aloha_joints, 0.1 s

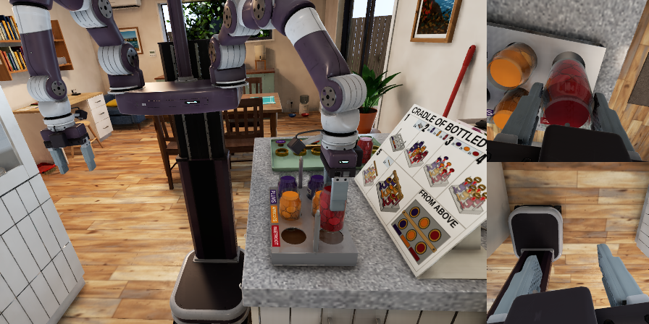R joints 9 26 26 117 0 11 -20, 358 -236 174, -1 0 -100, 19 -98 0, 67. L joints 31 55 20 59 -1 45 59, 501 455 153, 0 1 -100, 100 0 0, 57. Torso joints 942. Base. Camera 1000 312 480, -90 -9 -43, -7 100 -6
[0.541, 0.967, 0.347, 1.030, -0.011, 0.789, 1.036, 0.60, 0.161, 0.454, 0.459, 2.043, 0.003, 0.192, -0.356, 0.71, 0.942, 0.000, 0.000, 0.000]

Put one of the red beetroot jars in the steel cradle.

[0.541, 0.972, 0.346, 1.026, -0.012, 0.789, 1.036, 0.50, 0.161, 0.454, 0.459, 2.042, 0.003, 0.192, -0.357, 0.71, 0.942, 0.000, 0.000, 0.000]
